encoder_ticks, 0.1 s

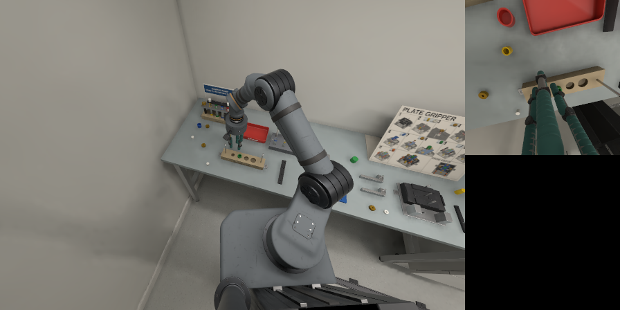R joints 36 -67 55 86 -12 46 8, 556 123 65, -1 0 -100, 17 -99 0, 35. Torso joints 855. Camera 9 165 825, 54 -2 -84, -5 -100 0
2462,1291,2672,3025,1916,2573,2139,35,855

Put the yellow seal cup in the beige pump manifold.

2372,1409,2730,2898,1890,2650,2092,35,855
